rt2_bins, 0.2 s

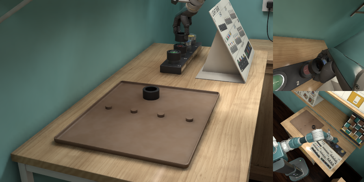R -38 -687 124, 0 0 -100, -48 -88 0, 51, tips 15 13 125, 24 80 125, 6 79 126, -10 43 56, -22 42 51. Base. Camera 1243 88 494, -71 -58 -39, -62 78 -3

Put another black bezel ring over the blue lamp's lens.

0 127 128 128 128 128 128 159 128 128 128 128 128 128 128 128 128 128 128 128 128 128 128 94 118 128
